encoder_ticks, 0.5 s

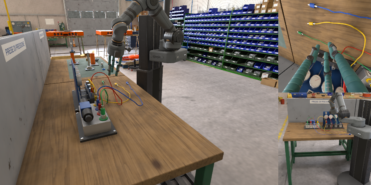R joints 49 62 38 94 -43 57 -40, -79 -467 145, -34 9 -94, 87 40 -28, 36. Torso joints 751. Base. Camera 718 -1232 432, -57 74 -36, 80 61 -1
2604,2751,2483,3119,1559,2697,1594,36,751,0,0,2048

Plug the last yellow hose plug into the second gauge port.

2485,2806,2597,3208,1238,2737,1831,36,751,0,0,2048
